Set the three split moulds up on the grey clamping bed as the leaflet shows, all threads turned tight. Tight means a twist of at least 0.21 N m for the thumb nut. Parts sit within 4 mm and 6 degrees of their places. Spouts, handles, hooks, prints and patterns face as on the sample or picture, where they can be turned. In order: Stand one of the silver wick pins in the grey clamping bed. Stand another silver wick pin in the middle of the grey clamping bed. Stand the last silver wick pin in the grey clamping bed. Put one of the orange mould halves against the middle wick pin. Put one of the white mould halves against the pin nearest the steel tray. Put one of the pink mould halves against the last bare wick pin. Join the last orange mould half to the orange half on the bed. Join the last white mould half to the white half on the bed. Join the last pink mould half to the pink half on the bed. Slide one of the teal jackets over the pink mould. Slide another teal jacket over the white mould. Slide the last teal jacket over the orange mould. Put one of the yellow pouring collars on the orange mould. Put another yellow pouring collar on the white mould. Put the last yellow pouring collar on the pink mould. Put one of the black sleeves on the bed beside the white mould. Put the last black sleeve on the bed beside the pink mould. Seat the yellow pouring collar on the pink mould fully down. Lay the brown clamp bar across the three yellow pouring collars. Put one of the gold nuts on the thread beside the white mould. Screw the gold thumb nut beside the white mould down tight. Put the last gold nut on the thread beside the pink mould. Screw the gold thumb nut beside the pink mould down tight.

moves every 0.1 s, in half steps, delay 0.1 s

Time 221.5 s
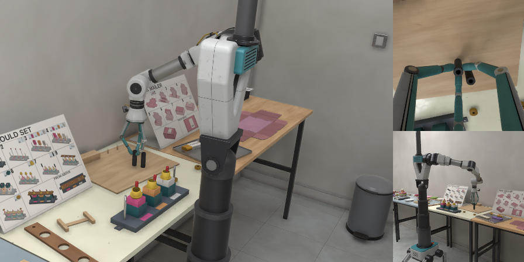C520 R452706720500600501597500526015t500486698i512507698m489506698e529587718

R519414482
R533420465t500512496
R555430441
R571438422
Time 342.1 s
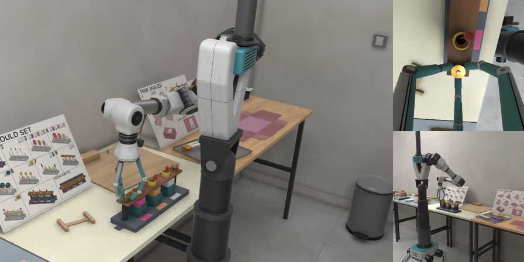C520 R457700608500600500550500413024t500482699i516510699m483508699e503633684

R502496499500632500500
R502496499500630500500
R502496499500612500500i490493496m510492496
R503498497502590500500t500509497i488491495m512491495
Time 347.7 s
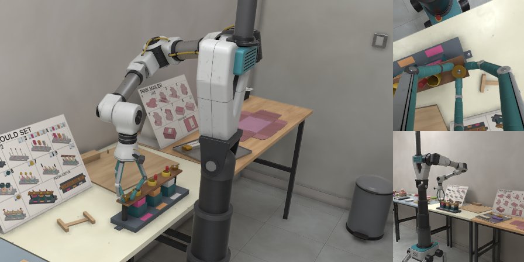C520 R457700608501600500401501484024t500483699i517510699m484510699e474592688

R501498496500594500500t500514495i481489493m517487493
R501498496500612500500t500515495
R500498498502624500500
R500498498502630500500e526536510
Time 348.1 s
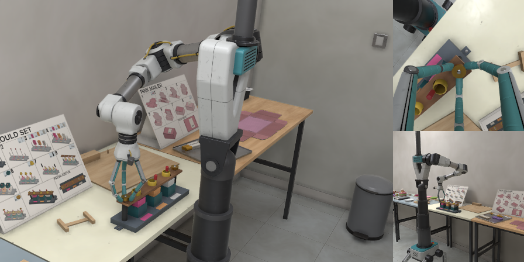C520 R458700608501600500406501533023t500483699i517509699m485511699e477597689

R500498498502632500500
R500498498500632500500i480491493m516486493
R500498498500634500500
R502498499500634500500
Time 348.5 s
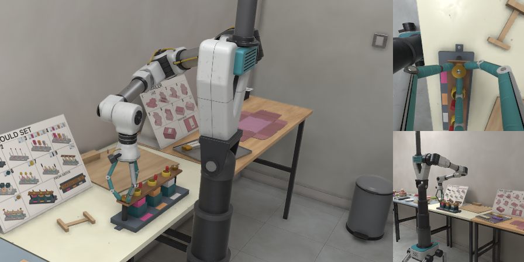C520 R457700608501600500456501590023t500483699i517509699m485510699e481603690

R502498499502634500500
R502498499502634500500
R502498499502634500500
R502498499500634500500
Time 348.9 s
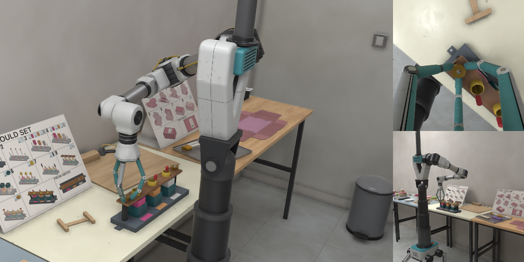C520 R457700608500600499533501594023t500483699i516509699m485509699e487611690

R502498499500632500500
R502498499500632500500
R502498499502632500500
R503498497502634500500e531540491
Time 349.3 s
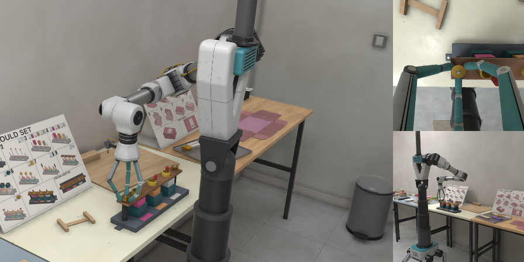C520 R457700608500600499590501543023t500483699i516509699m484509699e493619689

R503498497502634500500i482490493
R503498497500634500500
R502498499500634500500
R502498499500634500500
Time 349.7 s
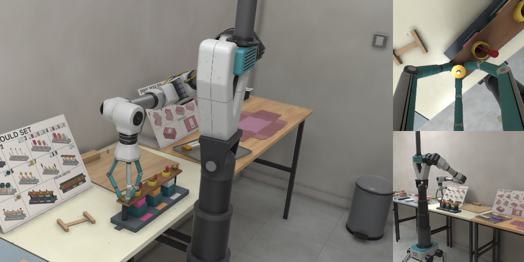C520 R457700608499600500594501466023t500483699i516509699m485509699e498627687

R503498497500634500500
R503498497500634500500i481492493m516485493
R503498497500634500500i480494493m515483493
R505498497500634500500i478496493m513480493
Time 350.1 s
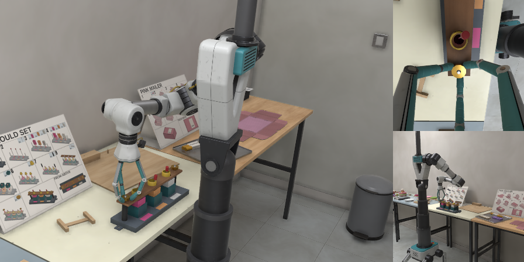C520 R457700608499600500542500409024t500483699i518506699m487513699e504635683

R503498495500630500500i477499493
R501498494500612500500i479504494m513479492
R499498496500590500500t500514495i480509495m510475492
R499498496500556500500t500513496i482511496m507475493
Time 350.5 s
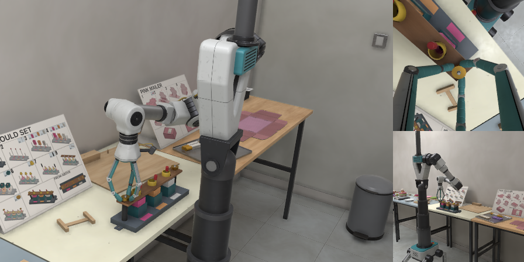C520 R458700608500600500468500405022t500484699i516500698m488515698e511643677

hold
hold
Ri481511496m508474494
Ri480510495m509473493
